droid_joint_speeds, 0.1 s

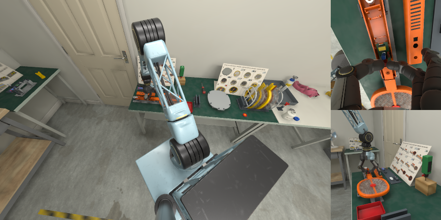R joints 8 49 -3 101 9 31 36, 718 -114 56, 0 3 -100, 58 -81 -3, 3, tips 0 -15 157, 30 95 176, 0 11 159, -30 95 176. Torso joints 572. Camera -1 164 912, 48 -32 -82, -55 -83 0

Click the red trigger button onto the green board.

[0.01, -0.04, 0.00, 0.03, 0.00, 0.01, -0.01, 1.00, 0.000, 0.000, 0.000, 0.000, 0.000, 0.000, 0.000, 0.000, 0.000, 0.000, 0.000, 0.000, 0.000]
